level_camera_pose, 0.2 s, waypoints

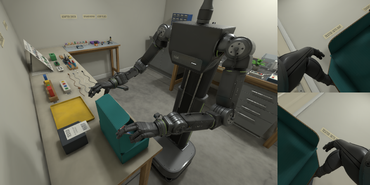R -201 409 526, -46 60 -65, -39 -80 -46, 74, tips 17 -3 105, 20 83 105, 6 83 105, -9 33 56, -18 32 50. L -27 409 291, -75 60 -26, 56 80 24, 74, tips 16 4 105, 20 -83 105, 5 -83 106, -8 -34 56, -18 -33 50. Base. Camera 627, 3 57 82, 100 -4 0
R450602381454560435461420454074t500500500i500500500m500500500r500500500l500500500 L493602323425560474556580524074t500500500i500500500m500500500r500500500l500500500 B500500500

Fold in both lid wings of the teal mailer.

R456604375473573437459432439073t502500500r501501500l499501499 L489604331432573492570568522074t501500500l500500501
